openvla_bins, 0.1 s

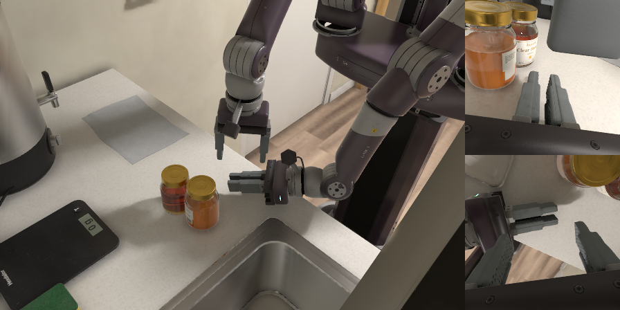R 19 -4 833, -2 73 69, -100 -7 5, 79. L 5 62 895, -97 2 25, 17 -66 73, 13. Camera 696, 2 -74 -68

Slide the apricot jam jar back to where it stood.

128 128 128 129 101 102 214 128 128 128 128 128 128 144
